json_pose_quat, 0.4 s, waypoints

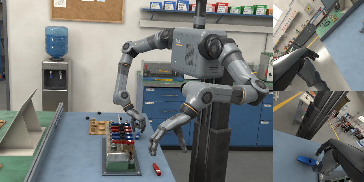R 275 -201 47, 1 0 -100, -65 76 0, 16, tips 17 23 124, 25 69 125, 6 44 75, -13 40 66. L 542 540 269, 5 16 -99, -96 26 -1, 96, tips 17 13 122, 29 -106 123, 6 -107 125, -18 -107 121. Base. Camera 1129 1417 719, -44 -87 -23, -89 45 5
{"right": {"position": [0.275, -0.201, 0.047], "rotation": [0.004, -0.348, 0.937, 0.000], "gripper": 0.016, "thumb": [0.017, 0.023, 0.124], "index": [0.025, 0.069, 0.125], "middle": [0.006, 0.044, 0.075], "ring": [-0.013, 0.040, 0.066]}, "left": {"position": [0.542, 0.540, 0.269], "rotation": [0.070, -0.604, 0.792, 0.049], "gripper": 0.096, "thumb": [0.017, 0.013, 0.122], "index": [0.029, -0.106, 0.123], "middle": [0.006, -0.107, 0.125], "ring": [-0.018, -0.107, 0.121]}, "base": [0.000, 0.000, 0.000]}

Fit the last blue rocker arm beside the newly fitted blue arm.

{"right": {"position": [0.273, -0.201, 0.047], "rotation": [0.002, 0.046, 0.999, 0.001], "thumb": [0.017, 0.024, 0.124], "ring": [-0.013, 0.040, 0.067]}}
